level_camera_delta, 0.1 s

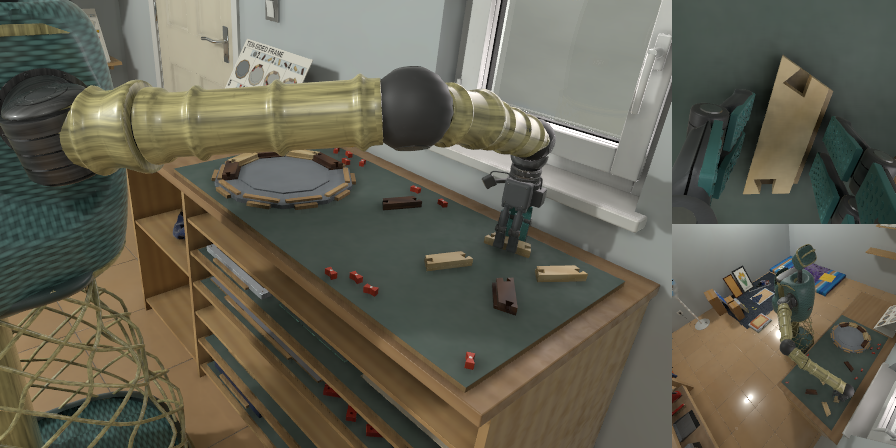R 424 585 1087, 0 100 0, 58 0 81, 54. Base. Camera 625, 2 46 89, 100 -5 0

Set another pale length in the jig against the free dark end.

R500499500500500500500
